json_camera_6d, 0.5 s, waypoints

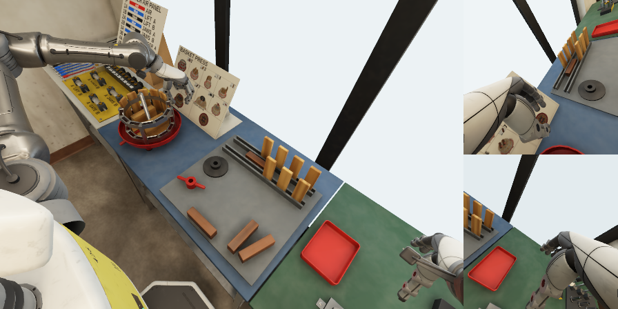R 361 227 448, -3 64 77, 71 -52 47, 104, tips 9 -10 133, 25 112 135, 7 113 135, -11 113 131. L -204 -212 871, -5 64 77, -97 15 -19, 34, tips 14 -26 134, 25 -76 135, 7 -76 135, -11 -44 71. Base. Camera 782, 3 -64 -77
{"right": {"position": [0.361, 0.227, 0.448], "rotation": [-0.699, -0.563, 0.440, 0.714, -0.521, 0.468], "gripper": 0.104, "thumb": [0.009, -0.010, 0.133], "index": [0.025, 0.112, 0.135], "middle": [0.007, 0.113, 0.135], "ring": [-0.011, 0.113, 0.131]}, "left": {"position": [-0.204, -0.212, 0.871], "rotation": [0.237, 0.752, -0.615, -0.971, 0.153, -0.186], "gripper": 0.034, "thumb": [0.014, -0.026, 0.134], "index": [0.025, -0.076, 0.135], "middle": [0.007, -0.076, 0.135], "ring": [-0.011, -0.044, 0.071]}, "base": [0.000, 0.000, 0.000]}

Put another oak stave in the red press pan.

{"right": {"position": [0.362, 0.227, 0.447], "rotation": [-0.699, -0.564, 0.438, 0.714, -0.522, 0.467], "gripper": 0.104, "thumb": [0.009, -0.010, 0.133], "index": [0.025, 0.112, 0.135], "middle": [0.007, 0.113, 0.135], "ring": [-0.011, 0.113, 0.131]}, "left": {"position": [-0.014, -0.138, 0.865], "rotation": [0.510, 0.675, -0.533, -0.859, 0.373, -0.350], "gripper": 0.035, "thumb": [0.015, -0.026, 0.134], "index": [0.025, -0.076, 0.135], "middle": [0.007, -0.077, 0.135], "ring": [-0.011, -0.043, 0.070]}, "base": [0.000, 0.000, 0.000]}
